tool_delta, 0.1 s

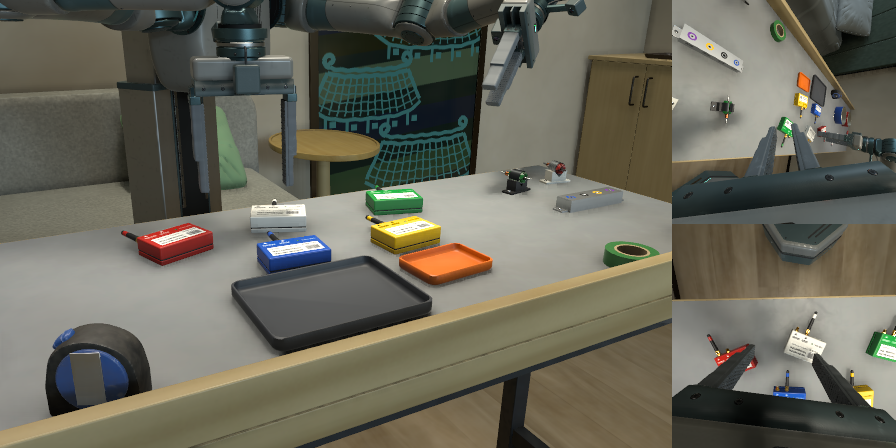R -124 218 799, 0 100 -1, 95 0 31, 106. L 266 121 1014, -43 66 -62, -36 -75 -55, 28. Camera 1095, 0 34 94, 100 0 0

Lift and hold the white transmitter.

R514537505499501520500 L500500500
